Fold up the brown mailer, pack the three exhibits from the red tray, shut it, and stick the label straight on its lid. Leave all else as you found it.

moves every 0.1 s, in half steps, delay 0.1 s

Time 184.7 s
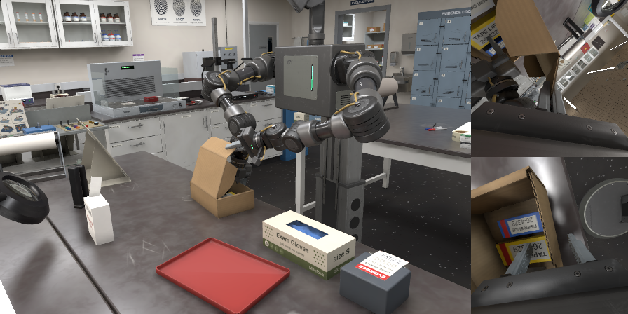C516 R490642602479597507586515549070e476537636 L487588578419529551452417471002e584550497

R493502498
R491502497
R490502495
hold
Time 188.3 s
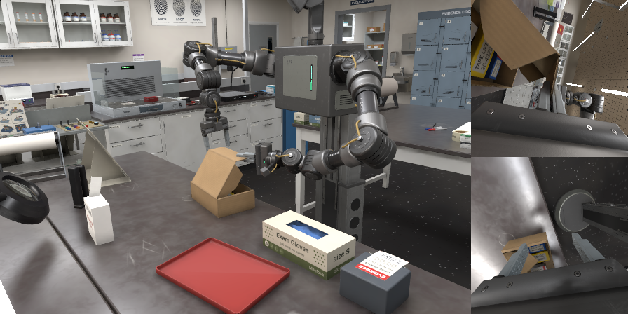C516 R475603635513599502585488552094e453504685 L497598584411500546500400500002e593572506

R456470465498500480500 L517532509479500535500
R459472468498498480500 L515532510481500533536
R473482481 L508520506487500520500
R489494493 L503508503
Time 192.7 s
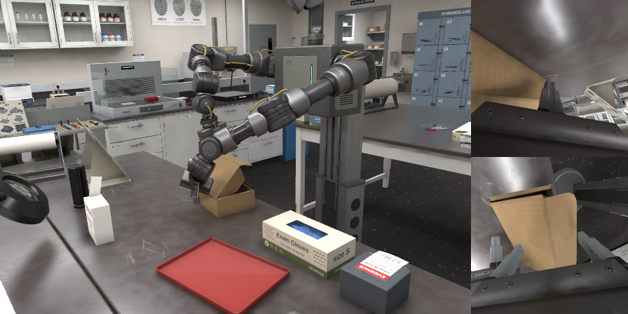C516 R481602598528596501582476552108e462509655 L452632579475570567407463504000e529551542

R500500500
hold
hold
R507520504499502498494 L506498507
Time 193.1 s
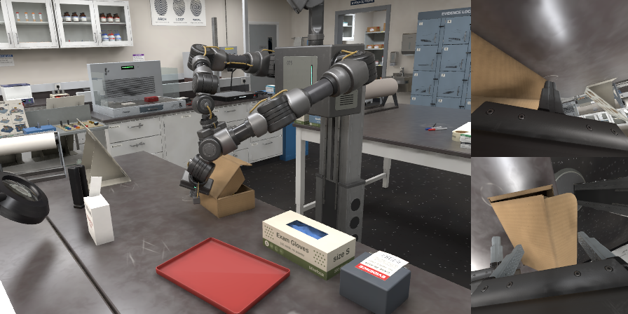C516 R481602598528596501582476552108e462509655 L452633579475570567407463504000e528551542

R512540505500504500483 L513496509500502500500
R511542507496504507500 L511498507
R507526504491504517488
R503520503487504520500
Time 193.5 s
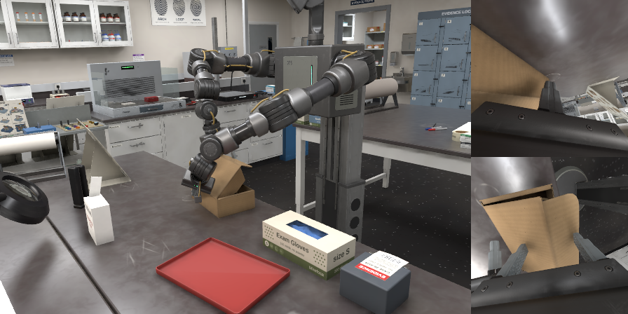C516 R483609599525597498584479551085e461513656 L454632580476570567407463505000e529551540

R503518503487504520500
R501512502
hold
L499500498
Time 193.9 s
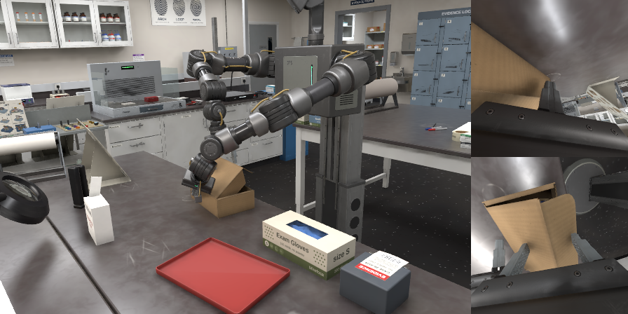C516 R484612600514599491586492550083e460514658 L454632581476570567407463505000e529551540

hold
hold
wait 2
R501502498 L501498498
hold
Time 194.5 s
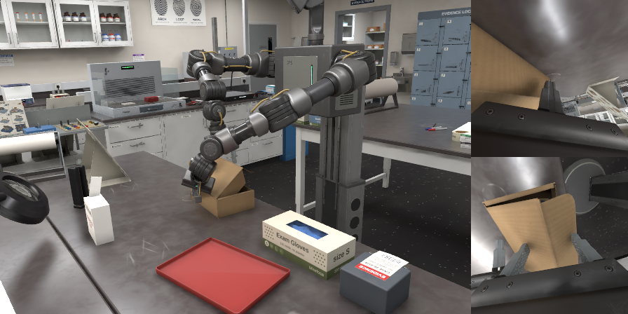C516 R483612600514599492586492550083e460514658 L454632581476570567407463505000e529551540

L501500498
hold
hold
hold
R495512497499500504507 L507500504
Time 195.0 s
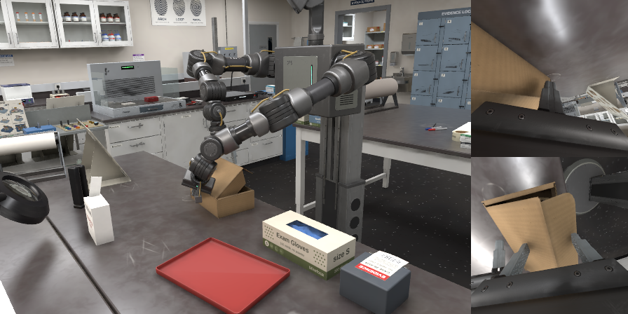C516 R484612600514599492586492550083e460514658 L454632580476570567407463505000e530551540

R489522497498500507500 L513502509
R488526495496500507500e499512498 L515502508
R488522495494500508500e501506498 L512500507
R488518493496500507500e501504496
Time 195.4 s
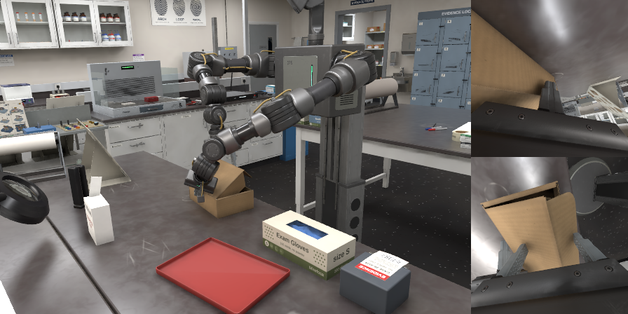C516 R482616599510599490586496550091e460516658 L456632581476570567407463505000e531551537

R488516493498500507500
R489514493497500505500
R490514495
R493516496494502508500
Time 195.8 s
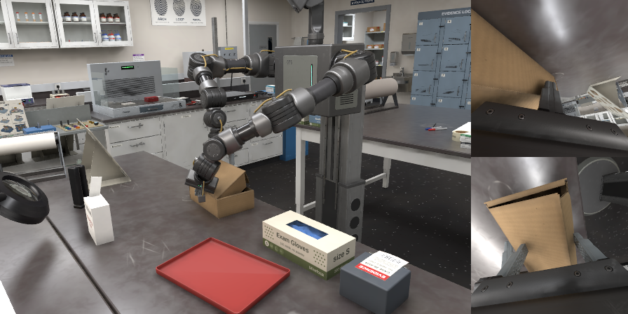C516 R480619598507599488586500550091e460518656 L457632582475570567407463504000e532550536

R498516499491504513500
R502516499489504518500
R504516501489502518500
R506516500492502515500
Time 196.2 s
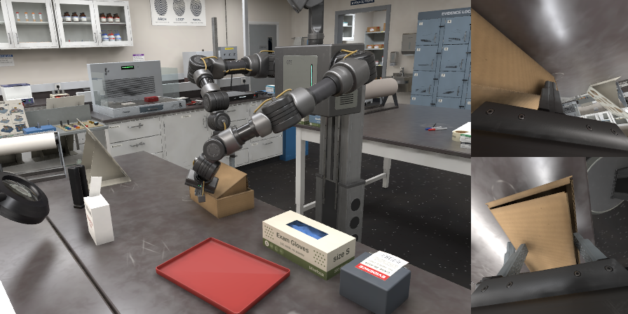C516 R479622597497598482587511548091e460520657 L457632582475570567407463505000e532550536

R506514500493502512500
R504510501497502505500
R507506504501500498519
R515502508505498490500
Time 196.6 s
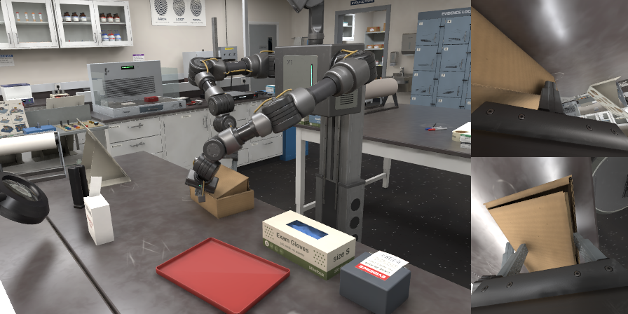C516 R480625598491597479587518547091e460522656 L457632582475570567407463505000e532550536

R523504514508498485500
R521506515510498485500
R511510509510498485500
R504510505509496483500
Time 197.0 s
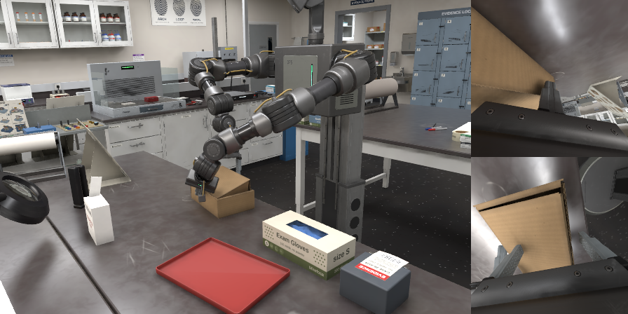C516 R484625600499599484587508549110e460523657 L457632582476570567407463505000e532550536

R503510503509496483500 L499498496
R501510504508498485500 L491492484
R502510501507498488500 L484486467
R501508502505498490500 L494478458
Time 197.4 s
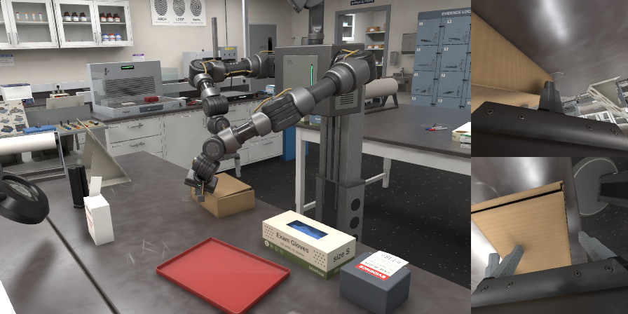C516 R484627600510599489586497550110e460524657 L456631580476570567407463505000e531550537

R501506502504500493500 L510472457
R501506502503500495500 L522468454
R502502501 L522466454
R502494501 L522468456
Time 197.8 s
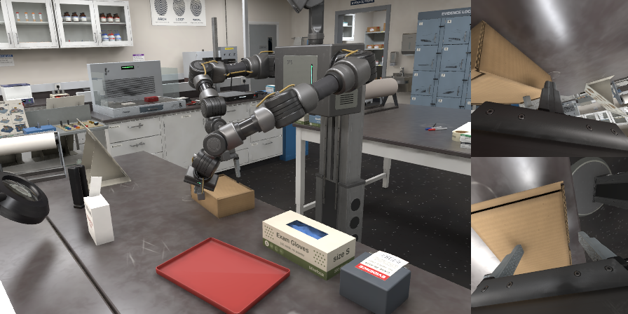C516 R484627600513599491586493551110e460525656 L458625571476570567407463505000e533546532

R501480502e499476496 L520470456
R501460502 L520468456
R501450502 L522468460
R502462501 L515478475
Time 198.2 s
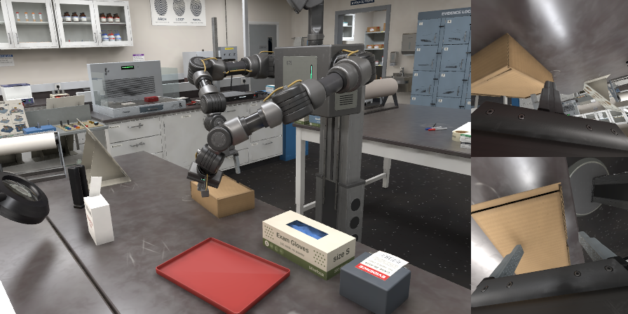C516 R484622600514599491586492551110e460522656 L462619562476570567407463505000e538541523

L506492492
L498500501
hold
hold
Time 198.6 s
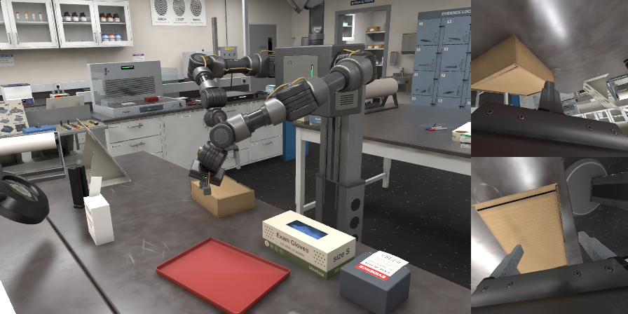C516 R484619600514599492586492551110e460518657 L463617560476570567407463505000e540539520

hold
hold
R504498499 L504498499
L502500499
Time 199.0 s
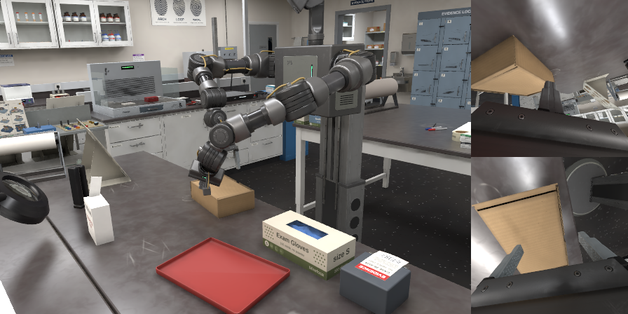C516 R484619600514599492586492551110e460518657 L463617560476570567407463505000e540539521

hold
R500500500
hold
hold
L539496476499496502536e541486455
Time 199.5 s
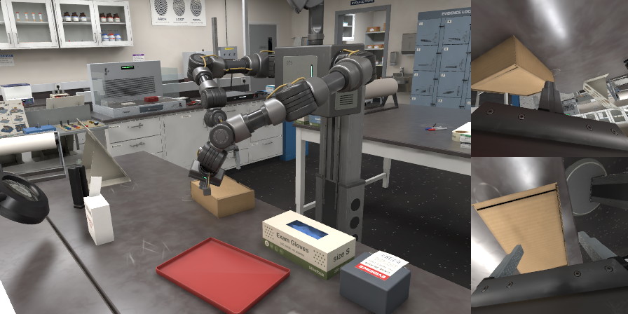C516 R484619600514599492586492551110e460518657 L463617560476570567407463505000e540539520

L574494449495492504500
L598492429491486505500
L598492429487480506500
L594492430485476506500
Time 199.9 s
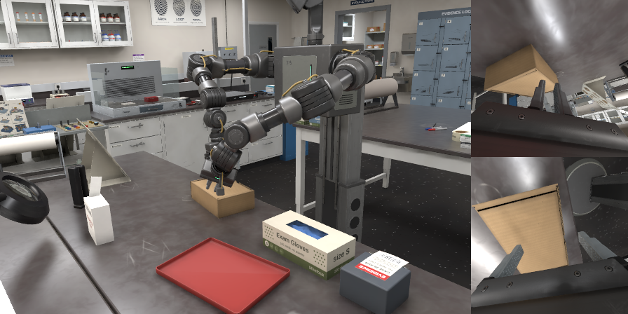C516 R484619600514599492586492551110e460518657 L475617552471572563408462501025e554536508

L589492436485476506500
L589492436485476506500
L591492433483476507500
L592492431484476509500e623482470
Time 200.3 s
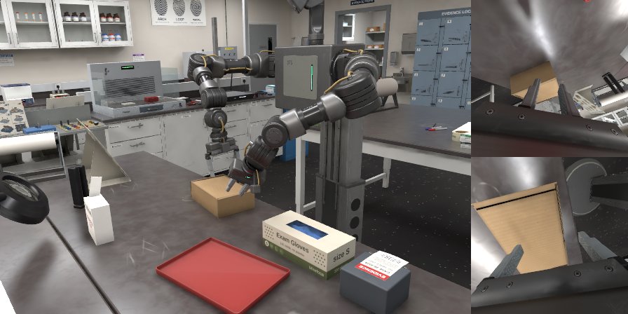C516 R484619600514599492586492551110e460518657 L494615538457576549410457490036e580533495

L594494430486476508500
L594492430485476506500
L593492433483474507500
L591492433483474507500
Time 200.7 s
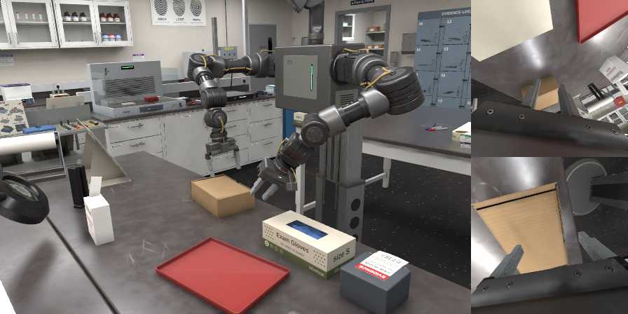C516 R484619600514599492586492551110e460518657 L513613523446578531416450480036e605530490

L593492433485476506500
L594490430485476506500
L592490431484476509500
L592492431484476509500
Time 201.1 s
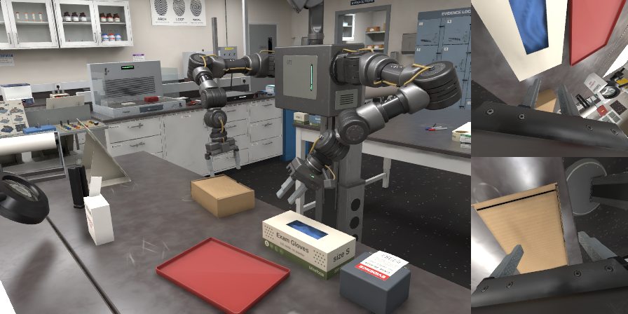C516 R484619600514599492586492551110e460518657 L532611509438578512423443471036e630528492

L594492430483474507500
L593490433483474507500
L594490430483476507500e591482548
L596490430484476509500e584484550
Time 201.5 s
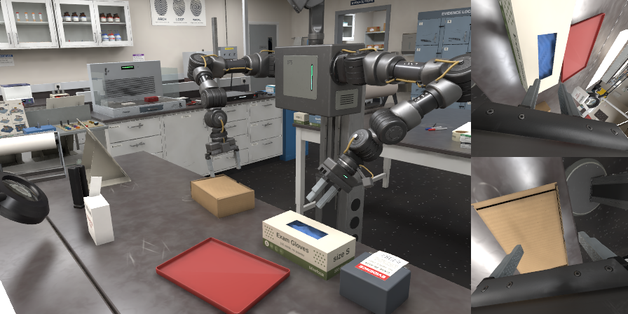C516 R484619600514599492586492551110e460518657 L551610495434574492432435465036e651524500

Re498502501 L596490430484476509500e577486550
L596488430483474507500e568484547
L594488430483474507500e559486545
L598490431485474506500e551490545
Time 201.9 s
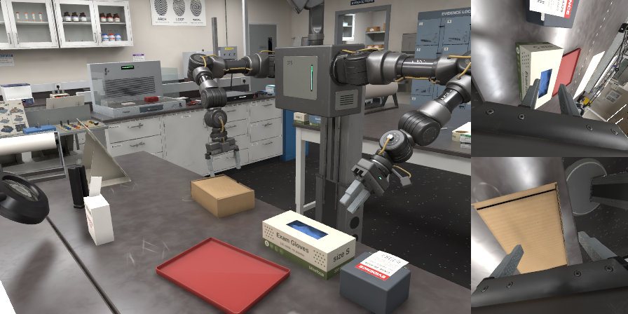C516 R484618600514599492586492551110e460518657 L571607481433568472442428463036e667521510

L597490432484476509500e546494543
L597490432484476509500e541498540
L591488435483476507500
L561492459491484505500
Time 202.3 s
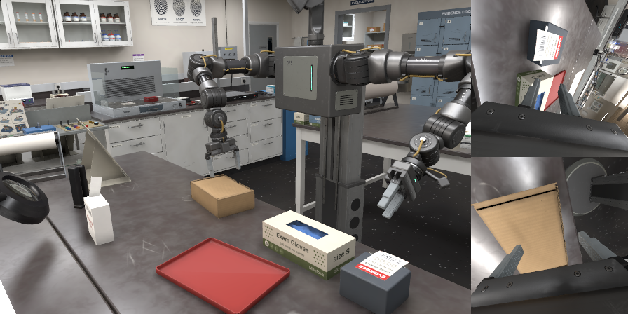C516 R484619600514599492586492551110e460519657 L591605467436561453453421462036e677519519

L525498484
L499498498498498501500
hold
hold
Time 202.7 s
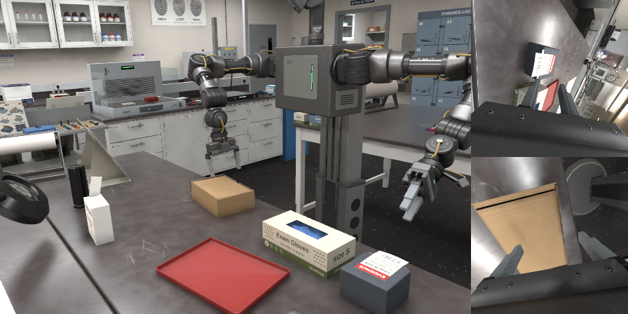C516 R484619600514599492586492551110e460519657 L599604461438557446457418462036e679519522

hold
hold
hold
L498500501
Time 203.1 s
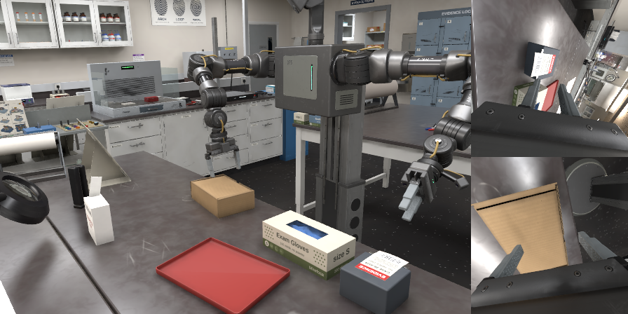C516 R484619600514599492586492551110e460519657 L599604461438557446457418462036e679519522

hold
L498500501
hold
hold
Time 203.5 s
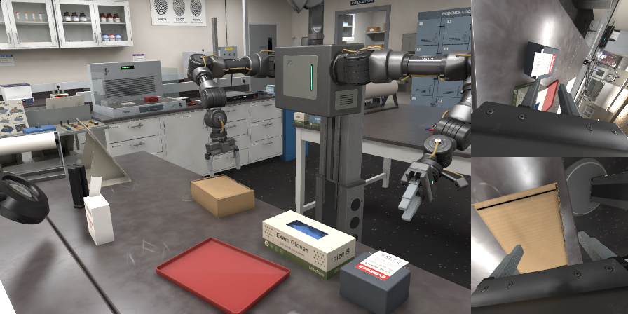C516 R484619600514599492586492551110e460518657 L598604461438557446457418462036e679519522

L499530496500502500500
L495562491500504500500
L494578485500504500500e439522441
L494574485502504499500e427514436
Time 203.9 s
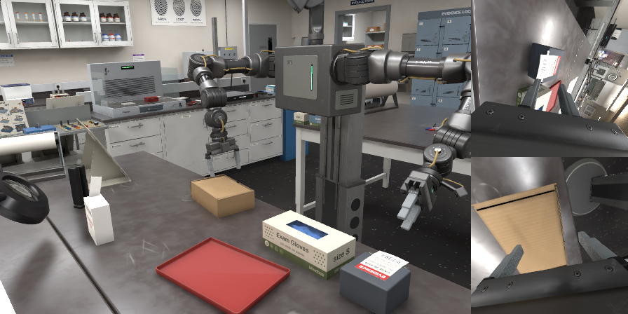C516 R484618600514599492586492551110e460519657 L598612460437557447457418463036e676522518

L498548492e448510457
L499518498e478504483
Le494500495
L501496504498500499500
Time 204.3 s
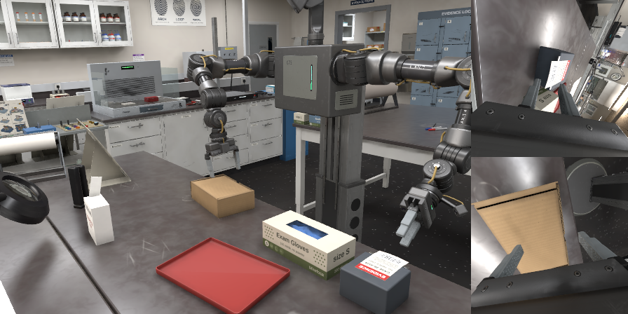C516 R484619600514599492586492551110e460518657 L597621458437558448456418463036e665524509

L501498502
L500500500500500500500
L492514494
L480534483
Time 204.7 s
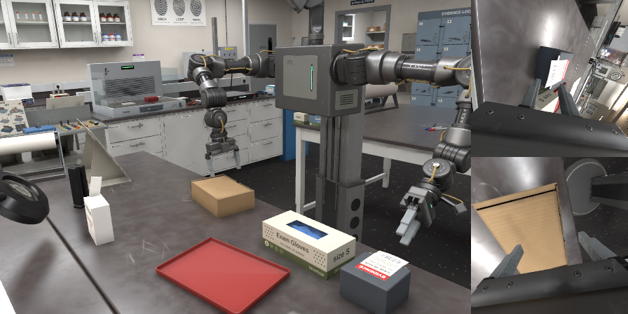C516 R484619600514599492586492551110e460519657 L597621459437558448456418463036e665524509

L470540476
L467530474
L468514476
L470500477
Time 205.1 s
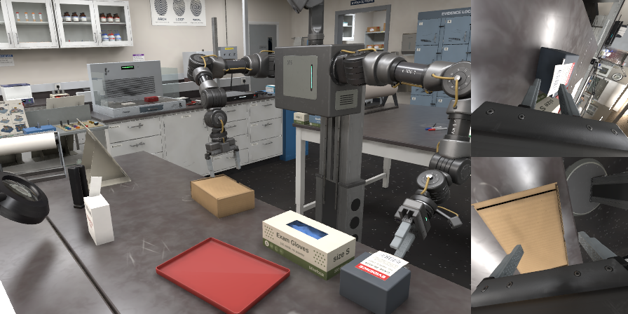C516 R484619600514599492586492551110e460519657 L592627454437558448456418463036e653528501

L480494483
L489492491
L495494497
L498498499
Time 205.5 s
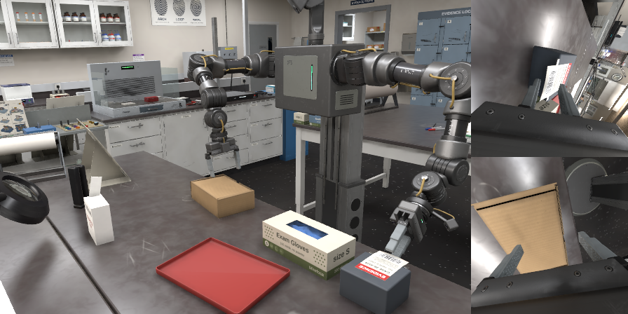C516 R484618600514599492586492551110e460519657 L588627451437557448456418463036e650529500

hold
L500500500500500500464
hold
hold
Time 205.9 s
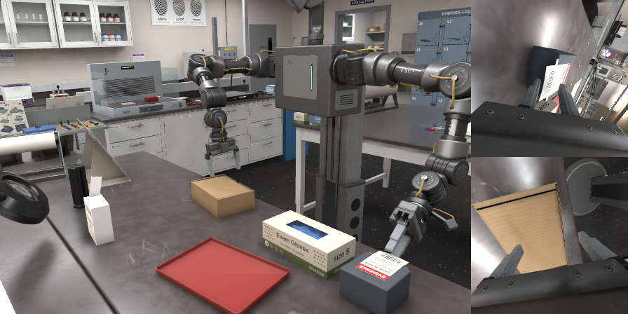C516 R484619600514599492586492551110e460519657 L588627451437557448456418463034e651528500

hold
L498500501
hold
hold
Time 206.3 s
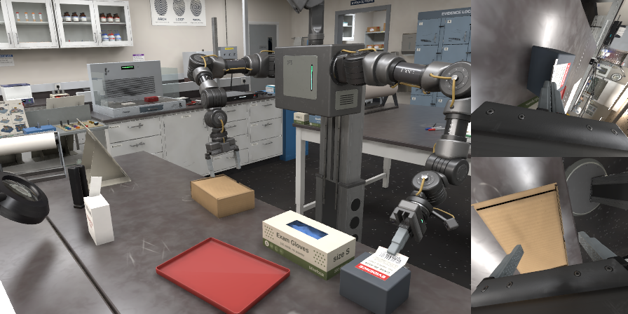C516 R484618600514599492586492551110e460519657 L588626451437557448456418464000e651528500

hold
L498498501
L496494499
L493486496
L489478493
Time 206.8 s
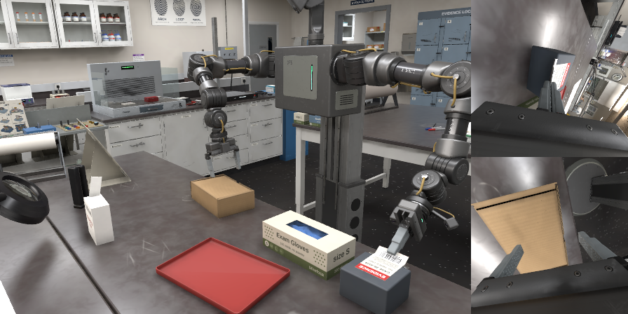C516 R484619600514599492586492551110e460519657 L588626450437558448456418463000e652528500

L485472490
L484472488e512492505
L484472488e511486503
L486468489e514486504
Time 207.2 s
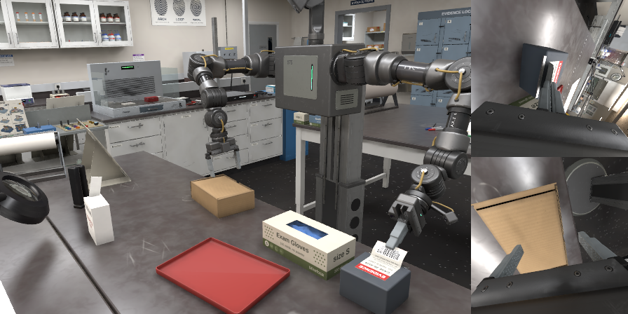C516 R484618600514599492586492551110e460518657 L585620448437558448456418463000e655526502

L487466491
L485462492
L485460490
L485460490
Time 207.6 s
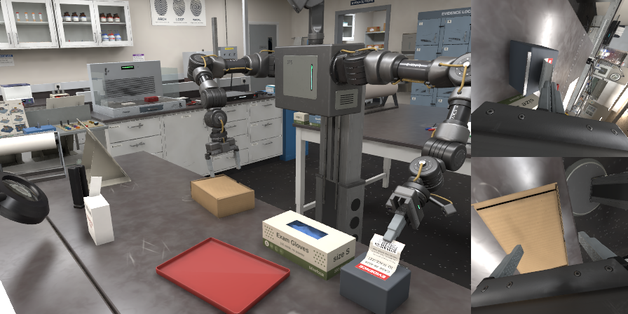C516 R484619600514599492586492551110e460518657 L582614446437558448456418463000e658524504

L485462490
L485458490
L498440499
L510426505
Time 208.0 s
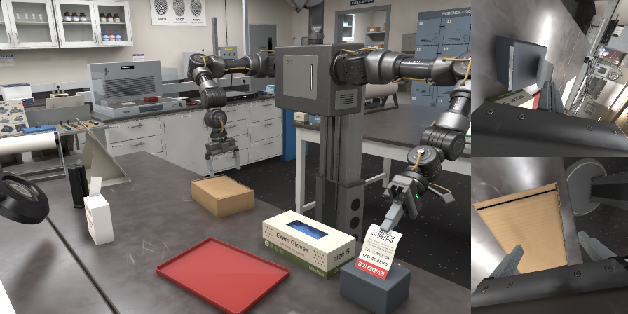C516 R484619600514599492586492551110e460518657 L579605444437558448456418463000e661522506

L511444507
L506476505
hold
L498502499
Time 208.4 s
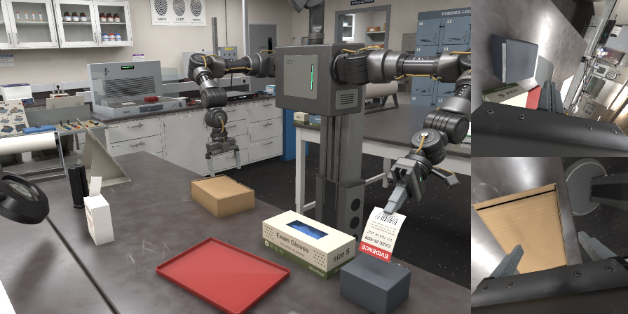C516 R485618600514599492586492551110e460518657 L581596445437557448456418463000e667519510

hold
hold
B499500501
B491500508
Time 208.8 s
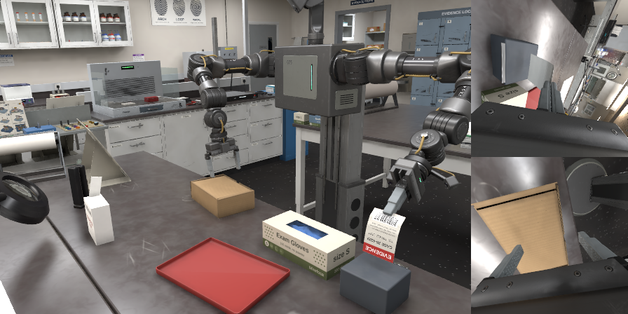C516 R484619600514599492586492551110e460518657 L581596445437558448456418463000e667519510

B476500520
R506498500 L509498502 B460499533
B450498542
B447498546
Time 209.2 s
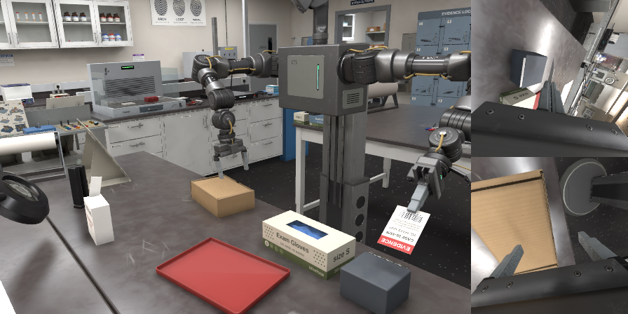C516 R496620598515599493582491556110e468518655 L603597450441558444458419460000e682519518

B453498540
B464499530
B479499516
R480508496 L475504493
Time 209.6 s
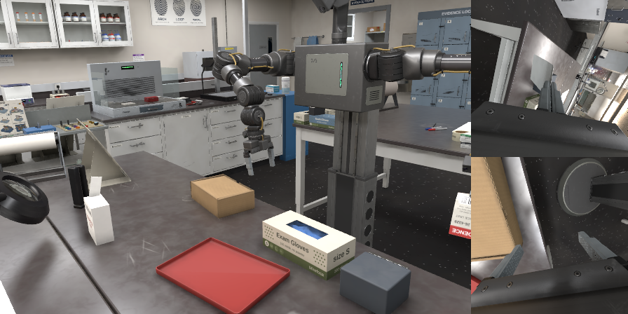C516 R521618599514599494576493565110e485518650 L644596464446557438464418456000e714519541

R486506496
hold
hold
hold
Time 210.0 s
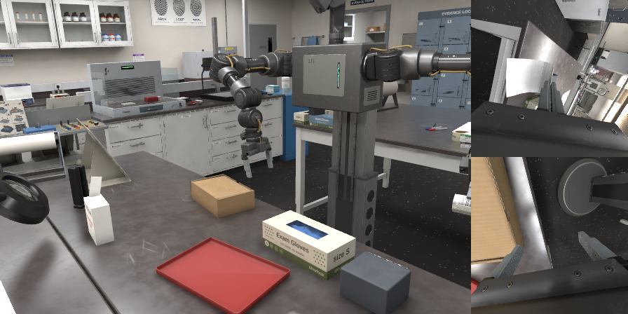C516 R519619598516599495576492565110e486518651 L641597462447558438463418456000e715519542

hold
hold
hold
hold
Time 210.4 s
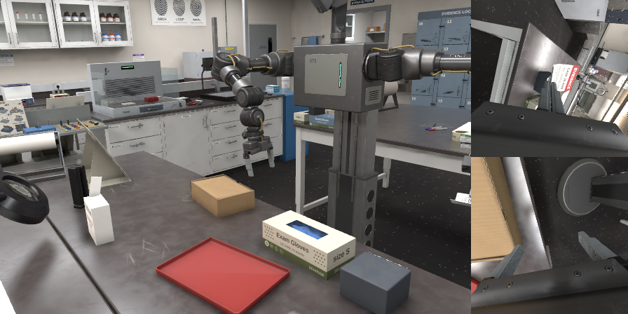C516 R520618599515599494576492565110e486518651 L642596463447557438463418456000e716519542

hold
R462494513499502502460 L467496529500502500500
R422492525499506502460 L429496556500504500500
R395492533499508502460 L403494573500506500500
